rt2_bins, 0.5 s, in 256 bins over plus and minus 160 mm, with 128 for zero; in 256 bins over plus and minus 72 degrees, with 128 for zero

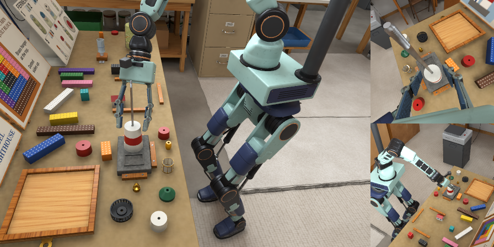R 531 129 115, 24 50 -83, 91 -41 1, 65. Camera 643 755 644, -32 -70 -64, -94 34 9

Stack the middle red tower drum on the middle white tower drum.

0 153 83 151 128 128 104 135
